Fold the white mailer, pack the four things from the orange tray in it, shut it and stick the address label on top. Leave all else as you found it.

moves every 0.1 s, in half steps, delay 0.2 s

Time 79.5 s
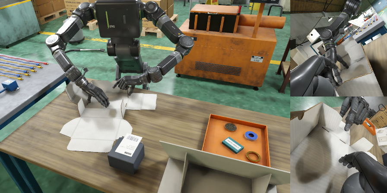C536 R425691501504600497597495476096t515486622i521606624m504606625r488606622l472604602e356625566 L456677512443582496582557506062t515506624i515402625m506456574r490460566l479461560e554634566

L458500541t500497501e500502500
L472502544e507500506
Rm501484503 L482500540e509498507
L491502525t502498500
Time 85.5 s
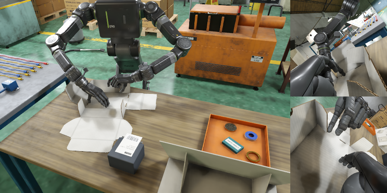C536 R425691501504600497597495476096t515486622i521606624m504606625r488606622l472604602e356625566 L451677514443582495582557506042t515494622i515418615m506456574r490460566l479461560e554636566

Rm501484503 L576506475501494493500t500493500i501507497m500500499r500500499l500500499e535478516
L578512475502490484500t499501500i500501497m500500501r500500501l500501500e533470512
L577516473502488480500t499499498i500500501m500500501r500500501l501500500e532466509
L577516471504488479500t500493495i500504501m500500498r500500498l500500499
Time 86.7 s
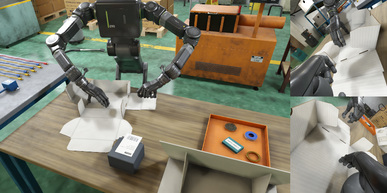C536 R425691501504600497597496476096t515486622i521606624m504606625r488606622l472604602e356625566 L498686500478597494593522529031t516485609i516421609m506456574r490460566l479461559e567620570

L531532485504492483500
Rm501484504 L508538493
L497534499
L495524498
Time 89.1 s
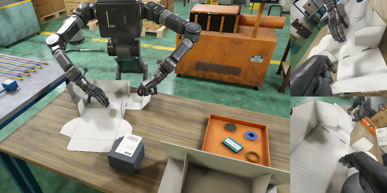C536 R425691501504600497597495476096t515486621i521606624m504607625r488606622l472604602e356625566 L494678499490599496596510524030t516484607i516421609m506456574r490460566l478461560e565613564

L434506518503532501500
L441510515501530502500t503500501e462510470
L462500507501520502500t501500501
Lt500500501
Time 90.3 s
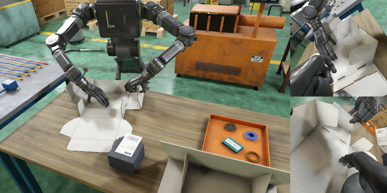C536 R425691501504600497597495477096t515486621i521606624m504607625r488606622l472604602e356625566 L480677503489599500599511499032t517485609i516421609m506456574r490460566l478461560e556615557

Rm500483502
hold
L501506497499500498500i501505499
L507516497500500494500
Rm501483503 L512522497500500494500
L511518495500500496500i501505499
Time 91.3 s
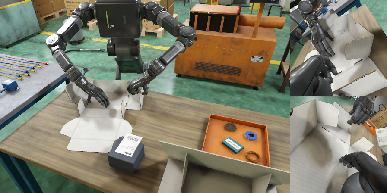C536 R425691501504600497597496477096t515486621i521606624m504607625r488606622l472604602e356625566 L483680503493600500600507499027t515485609i517429608m506456574r490460566l478461560e557616557

Rm501483504 L507506497i501505500
L507504497i501505500
L506504498i500505500
L507504497t500501500i500505500
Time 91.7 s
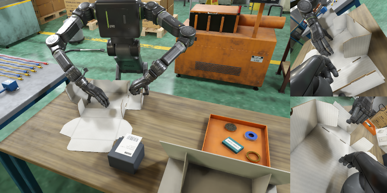C536 R425691501504600497597495477096t515486621i521606624m504607625r488606622l472604602e356625566 L485681503493600500600507499025t516486609i518435608m506456574r490460566l478461560e558616558

L507504495i501505500
L507502495i501505500
L506502498i501505500
L507502497i500505500
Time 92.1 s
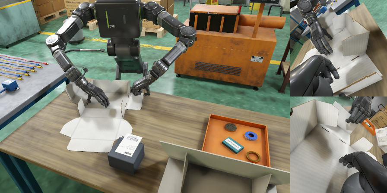C536 R425691501504600497597495476096t515486621i521606624m504607625r488606622l472604602e356625566 L487682503493600500600507499022t516487609i519442608m506456574r490460566l478461560e558616558

Rm500482503 L507502497i500505499
L507500497t500497500i500502498l501500499
L506500498t500492500i501504497m500500497r500500498l501499498
Lt501488499i502507495r500500497l501500497
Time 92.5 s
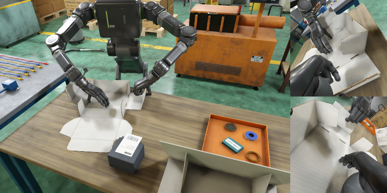C536 R425691501504600497597495476096t515486621i521606624m504607625r488606622l472604602e356625566 L488682503493600500600507499020t515487609i519447608m506456574r490460566l478461560e559616559

L498498496t501489498i502507495m500500497r500500497l501500497
L497492497t501490496i501509496m500500497r500500497l500500497
L495484498t502488494i501509497m500500497r500500497
L494476496t502489495i501506499m500500497l500500498
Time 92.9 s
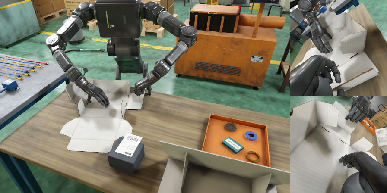C536 R425691501504600497597495477096t515486621i521606624m504607625r488606622l472604602e356625566 L489681503493600500600507499004t516474608i521454602m506456571r490460563l479461556e559616559

L488468498i501505498m500500497r500500497l501499498
L485462500t501491493i502507495m500500497r500499497l501499498
L480456499i502509493m500500497l500499498e501476493
L474456500t501493493i502508494m500500497r500499497e498476490
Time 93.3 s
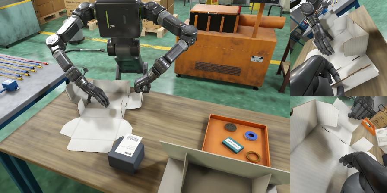C536 R425691501504600497597495477096t515486621i521606624m504606625r488606622l472604602e356625566 L488676503493600500600507499000t517469609i520455605m506456567r490459560l479460554e560613559

Rm501483503 L468456500e493480488
L461460501m500499498r500499498l500499499e488484487
L455464501e485486484
L453470502e482490483
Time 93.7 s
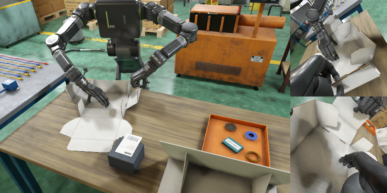C536 R425691501504600497597495477096t515486621i521606624m504607625r488606622l472604602e356625566 L482667504493600500600507499000t517469609i520455605m506455564r490458557l479459552e559609557

L457478500e480492482
L460482501i502510492e481494486
L470488499e487496490
Le493498494
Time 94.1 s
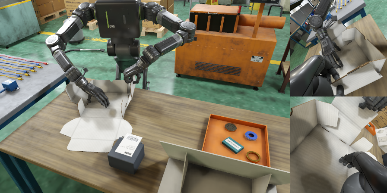C536 R425691501504600497597495477096t515486621i521606624m504607625r488606622l472604602e356625566 L473662504493600500600507499000t517469609i520454606m506454563r490457556l478458551e555607553

L511502495
L545514493
L565528489t500494494
L565540489
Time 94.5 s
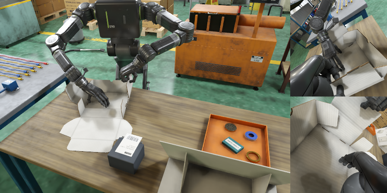C536 R425691501504600497597495477096t515486621i521606624m504607625r488606622l472604602e356626566 L472661505493600500600507499000t517469609i520454605m506454563r490457556l478458551e556608554

L548538491
Rm500482502 L524522495
hold
hold
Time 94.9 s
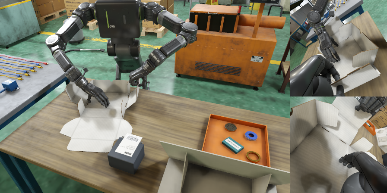C536 R425691501504600497597495477096t515486621i521606624m504607625r488606622l472604602e356626566 L484668503493600500600507499000t517469608i520455605m506454563r490457556l478458551e560611558

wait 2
Rm501482503
hold
L498504496t500495497i502508495m500501500
Lt501501504i499497510m500504509r500502503e499494498
Lt499517514i496472521m499494539r500505525l502506511
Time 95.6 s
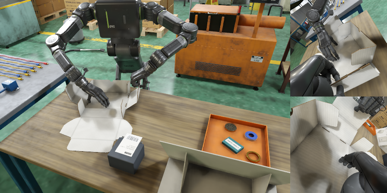C536 R425691501504600497597495477096t515486621i521606624m504607625r488606622l472604602e356625566 L484669503493600500600507499000t517469609i520455605m506455563r490457556l478458551e560611558

Lt494535515i498449519m497460559r497483557l502502537
Rm501482504 L499502498t498536509i501452508m499444549r496443560l497472554
Lt501525500i503472498m500451521r496432536l489436539
Lt502512498i502489498m499477503r500453508l490440514
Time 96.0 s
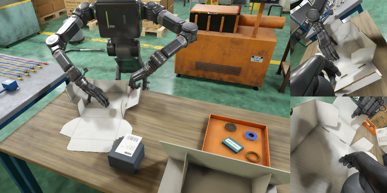C536 R425691501504600497597495477096t515486621i521606624m504607625r488606622l472604602e356625566 L484669503493600500600507499070t513501625i518407627m505424623r488442614l480460591e560610558

Li502493498m499486499l497466496
Lr501494499l501488495
Ll502494497
hold
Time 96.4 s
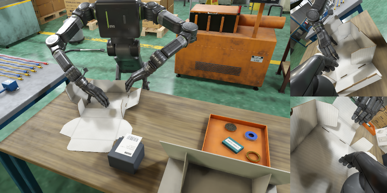C536 R425691501504600497597495477096t515486621i521606624m504606625r488606622l472604602e356626566 L484669503493600500600507499096t515512623i521395624m504395625r488395622l471399604e560610558

hold
Rm501482503
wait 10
Rm500482502
hold
hold
hold
hold
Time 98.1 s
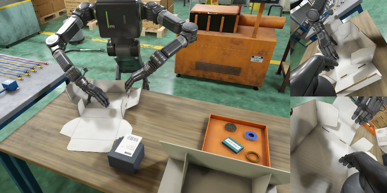C536 R425691501504600497597495477096t515485621i521606624m504606625r488606622l472604602e356625566 L484669503493600500600507499096t515512623i521394624m504394625r488393622l472396603e560610558

hold
Rm501482503
hold
hold
hold
hold
hold
hold
hold
Rm501482504
hold
hold
hold
Rm501482503
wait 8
Rm501482502
hold
hold
hold
hold
L498458496
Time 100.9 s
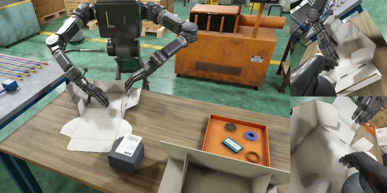C536 R425691501504600497597495476096t515486621i521606624m504607625r488606622l472604602e356625566 L484669503493600500600507499096t515512623i521394624m504394625r488393622l472396603e560610558

Rm500482503 L497422499502498499500
L488436507502484499500
L475480519503472497500
L469504524503466497500
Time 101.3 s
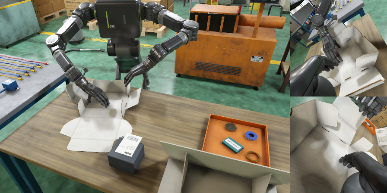C536 R425691501504600497597495477096t515485621i521606624m504606625r488606622l472604602e356625566 L483658504494600500600506504096t515512623i521394624m504394625r488393622l472396603e561606558

L469506524503464497500e511480506
L469506524503464497500
L469504524505464496500
L469504525505464496500
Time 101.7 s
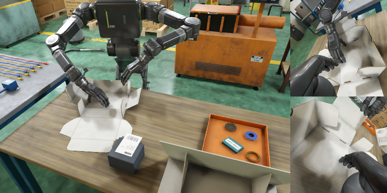C536 R425691501504600497597495477096t515485621i521606624m504606625r488606622l472604602e356626566 L477659510496600500596503529096t515512623i521394624m504394625r488393622l472396603e564602560

L467504526503462497500
L467506524503462497500
L469506524503464497500
L469506524505464496500
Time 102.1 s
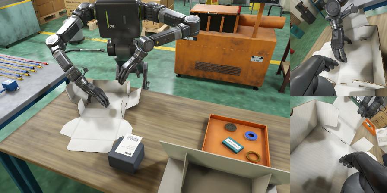C536 R425691501504600497597495477096t515486621i521606624m504606625r488606622l472604602e356626566 L470659516499600502584500554096t515512623i521394624m504394625r488393622l472396603e562601558

Rm501482504 L470504523505464496500
L469504524503464497500
L469506524503464497500
Rm501482503 L469506524505462496500e456508471
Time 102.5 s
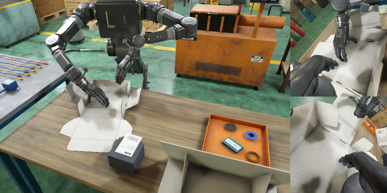C536 R425691501504600497597495477096t515486621i521606624m504607625r488606622l472604602e356626566 L464660521501600504567497574096t515512623i521394624m504394625r488393622l472396603e557603554

L468506522505462496500
L470504521503464497500
L470508523503464497500
L473526519503468497500
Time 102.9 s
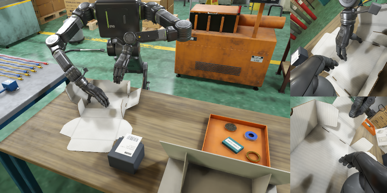C536 R425691501504600497597495476096t515486621i521606624m504607626r488606622l472604602e356625566 L458661527501600506545494589096t515512623i521394624m504394625r488393622l472396603e547605548

L476546516503474497500
L487564505501484497500e467536494
L495574498e484536502
L500578494e492538507
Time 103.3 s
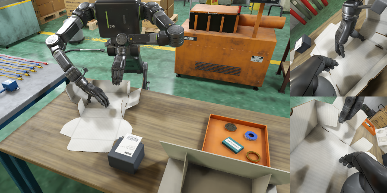C536 R425691501504600497597495477096t515486621i521606624m504607626r488606622l472604602e356625566 L453670531502600508527492596096t515512623i521394624m504394625r488393622l472396603e538612545

L501572491e496536510
Rm501482502 L500548478
L496520465
L495506455
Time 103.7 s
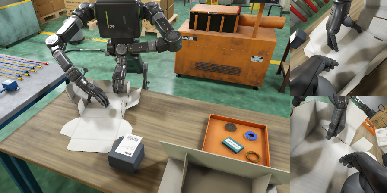C536 R425691501504600497597495477096t515486621i521606624m504607625r488606622l472604602e356625566 L453684529502600508527492596096t515513623i521394624m504394625r488393622l472396603e537619546

L495506457t500498501
L498518475
L500528494t500497501
L502532506
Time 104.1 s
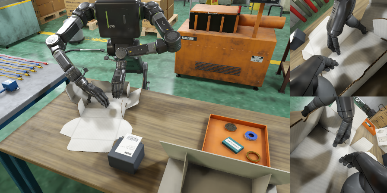C536 R425691501504600497597495476096t515486621i521606624m504607625r488606622l472604602e356625566 L452685522502600508527492596096t515514623i521394624m504394625r488393622l472396603e536619546

L503530512
L503526512e497510503
L503526514
L502530510m501503502
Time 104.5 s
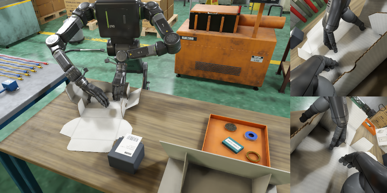C536 R425691501504600497597495476096t515486621i521606624m504607625r488606622l472604602e356625566 L452690524502600506527494596096t515511623i521394624m503391624r488393622l472396603e535622547

L502534506m502505503
hold
Lt500500499m503507504
Rm502481503 L502530506514500497500
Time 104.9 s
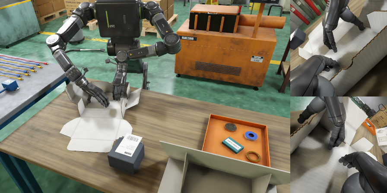C536 R425691501504600497597495476096t514486621i521606624m503607625r488606622l472604602e356625566 L452690524501600502526498596096t515511623i521394624m502390623r488393622l472396603e536623547

L502530506m503508504
Lm503508504
Lt500499500
Lt500498501m504509505
Lt500497501
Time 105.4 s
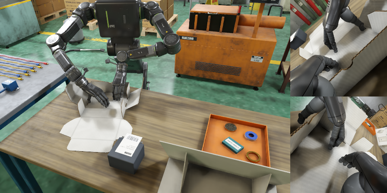C536 R425691501504600497597495476096t514486621i521606624m504607625r488606622l472604602e356626566 L452690524501600501526499597096t515511622i521394624m503391624r488393622l472396603e535623547

Lm504509505
Lm504510504
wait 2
Lm504510503
hold
Lm504511503
hold
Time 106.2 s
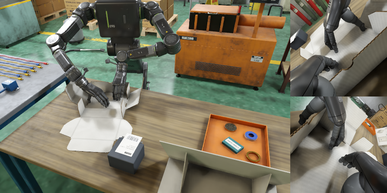C536 R425691501504600497597495476096t515486621i521606624m504607625r488606622l472604602e356626566 L452690524501600500525499597096t516508623i521394624m504393625r488393622l472396603e535623547

Rm502481504
Lm504511503
hold
hold
Rm502480503
hold
Lm504512503
hold
Rm501480502
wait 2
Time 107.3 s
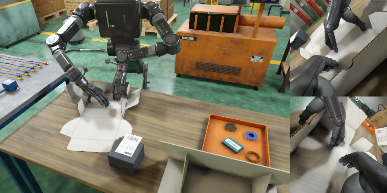C536 R425691501504600497597495476096t515486621i521606624m504607625r488606622l472604602e356626566 L452690523501600501525499597096t516508623i521394624m504393625r488393622l472396603e535623547

hold
hold
hold
Lm504513504
hold
hold
Lm503513503
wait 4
Rm501480502
hold
hold
Lm503513503
hold
R494536507t500511504i500492501m501488501r500496500l500497502
R494528507t500510503i500486501m500487500r500491500l501493504 Lm503514504
R492520507i500486501m500486501r500489500l501491505 Lt501500500
R492510507t501508502i500487500m501485501r500489500l501491504
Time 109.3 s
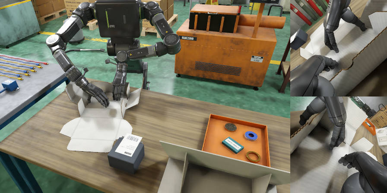C536 R425691501503600497597496477096t514486622i521599625m503606624r488602622l472601604e357625566 L452690523501600501525499597096t516508623i521394624m504393625r488393622l472396603e535623547

R493498505i500485500m501485501r500489500l500490503
R496480500i500486501m501486501r500489500l500488502e495478493
R500456496i500487500m500487500r500489500l499489500e492468490 Lt499500500
R503434490i500488500m500488500r500489500l500492499e492462490 Lm503512503
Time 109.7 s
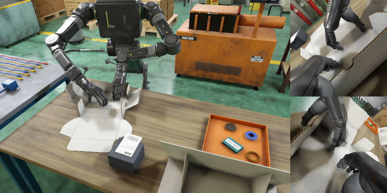C536 R424689502501600499597499477078t515493624i521583625m504590625r488587622l473586610e355623565 L452690523501600500525500597096t516508623i521394624m504394625r488393622l472396603e535623547

R500426489i500495500m500488500r500488500l500492499e492462490
R498422486i500495500m500488500r500495500l500495500e494462491
R485432480500498500500t500509502m500501500r500495500e495468493
R459452469500494500500t499503500i500499500m500499500r500498500l500499500e500478494 Lm503511503
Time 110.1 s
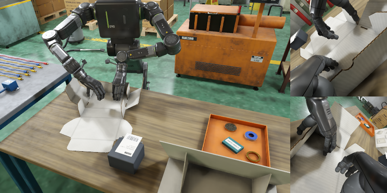C536 R424674500500600499597500477065t516493624i521573625m504574625r488574622l473575609e354615563 L452690523501600500525500597096t516508623i521394624m504394625r488393622l472396603e535623547

R437474461502490499500t499507500i500499500m500496500r500497500l500498500e504488494
R429484458502488499500t500509499m500495500
R434494460500490500500t500511500m500496500l500499500
R450512468501492502500t500512500m500499500
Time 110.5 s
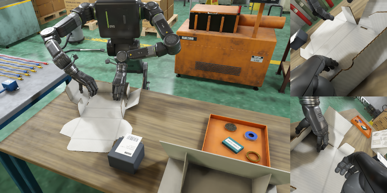C536 R413667493501600500599499483053t515503624i521571625m504571625r488571622l473573609e354612562 L452690523501600500525499597096t516508623i521394624m504394625r488393622l472396603e535623547

R469530482t500514500 Lm503510503
R485540491t500514500
R491540495t500507499i500496499m500498499
R498534496t500501500i500499500m500499500
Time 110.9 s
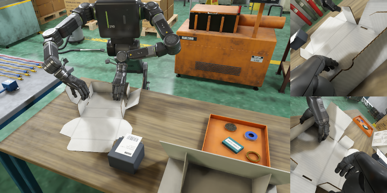C536 R406671488500600500599500487036t515519625i521570625m504570625r488571622l472572609e358614560 L452690523501600500525499597096t516508623i521394624m504394625r488393622l472396603e535623547

R499524498t500502500
R499518498t501510499i500497500m500499500 Lm503510504
R499512498t500503500i500501500m500501500 Lm503509504
R499506498
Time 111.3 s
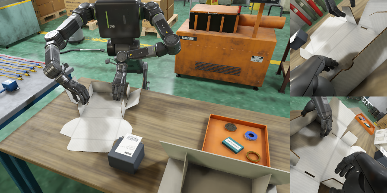C536 R405677488500600500599500487029t515524624i521568625m504569625r488571622l472572609e360617560 L452690523501600500525499597096t516508623i521394624m504394625r488393622l472396603e535623547

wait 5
Lm503509503
Rt500503500i500497500m500497500r500496500l500497500
Rt500504500i500496500m500495500r500494500l500495500
Rt500504500i500496500r500494500l500495500 Lm503508503
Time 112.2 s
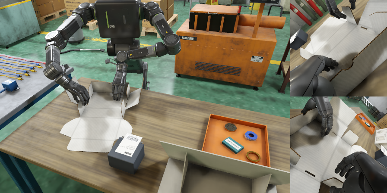C536 R405678488500600500599500487030t515524624i521570625m504570625r488570622l472572609e360617560 L452690523501600500525499597096t516508623i521394624m504394625r488393622l472396603e535623547

Rt500504500i500496500m500495500r500494500l500495500
Rt500504500i500496500m500495500r500494500l500495500
Rt500504500i500496500m500495500r500494500l500495500
Rt500504500i500496500m500495500r500494499l500495500
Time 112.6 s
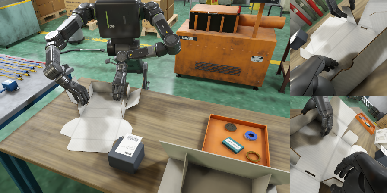C536 R405678488500600500599500487020t515529624i521564625m504564625r488562622l472566609e360617560 L452690523501600500525499597096t516508623i521394624m504394625r488393622l472396603e535623547

Rt500504500i500496500m500495500r500494499l500495500
Rt500504500i500495500m500495500r500495500l500495500
Rt500504500i500495500m500495500r500496500l500495500 Lm504507503
Rt499504500i500495500m500495500r500497500l500495500
